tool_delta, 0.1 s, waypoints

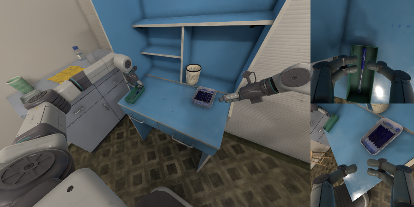R 262 408 347, -54 74 40, 83 41 37, 20, tips 0 -19 130, 12 18 131, -12 18 131. L -213 481 624, 2 96 28, 91 9 -39, 17, tips 0 18 130, 12 -17 131, -12 -16 130. Camera 535, -11 74 67, 99 15 0

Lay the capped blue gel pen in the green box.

R501500500500500500499t500500500i500500500m500500500 L497501443500500500500t500500500i500499500m500499500
